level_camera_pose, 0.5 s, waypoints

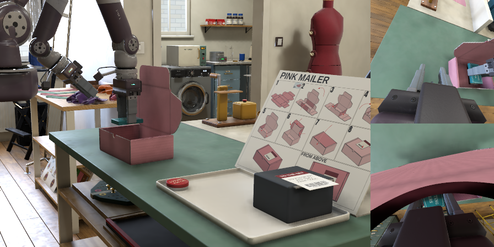R -180 248 1450, 0 100 0, 55 0 -84, 53. L -320 189 1611, 68 69 25, 47 -15 -87, 36. Base. Camera 357, 0 18 98, 100 0 0
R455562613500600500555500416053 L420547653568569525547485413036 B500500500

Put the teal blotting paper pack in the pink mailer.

R455576613500600500555500416043
